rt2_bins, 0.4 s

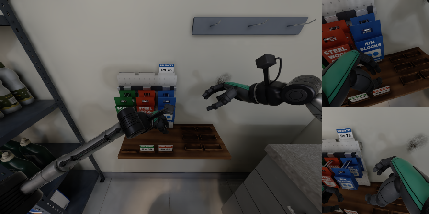R 547 -183 303, 20 69 -70, 98 -15 14, 60, tips 15 10 124, 23 85 125, 7 84 125, -10 40 66, -21 39 59. L 526 -21 176, 14 -47 -87, -99 -6 -13, 12, tips 15 -33 124, 23 -60 125, 6 -61 125, -10 -40 66, -22 -39 59. Base. Head 0 22. Camera 175 0 514, 84 0 -54, 0 -100 0

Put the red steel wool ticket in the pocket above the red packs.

0 128 128 128 128 128 128 96 128 128 128 128 128 128 128 128 128 128 128 128 128 128 128 136 127 69 130 130 128 222 128 128 128 128 128 128 128 128 128 128 128 128 128 128 128 128 128 128 128 128
